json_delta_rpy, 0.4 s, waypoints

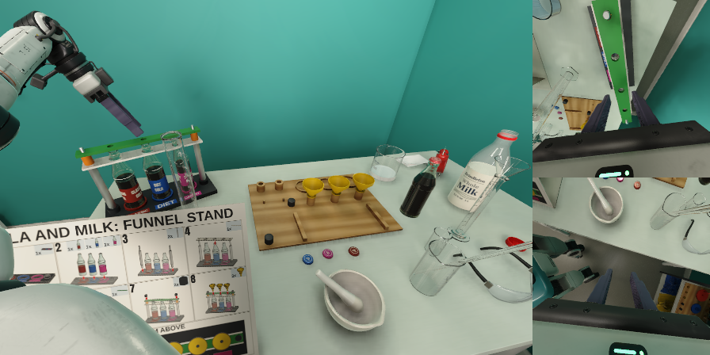R 377 -190 197, 12 17 -98, 81 -59 0, 42. L 412 720 277, 39 -16 -91, 39 92 1, 50. Base. Head 36 35. Camera 141 52 528, 66 48 -57, 59 -81 0

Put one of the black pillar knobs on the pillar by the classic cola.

{"right": {"position": {"x": 0.1, "y": 0.0, "z": 0.0}}, "left": {"position": {"x": 38.5, "y": -61.5, "z": 2.6}, "rotation": {"roll": 2.5, "pitch": 6.4, "yaw": -4.4}, "grip": 0.36}, "base": {"forward": -0.6, "left": 0.0, "turn_left": 0.0}}
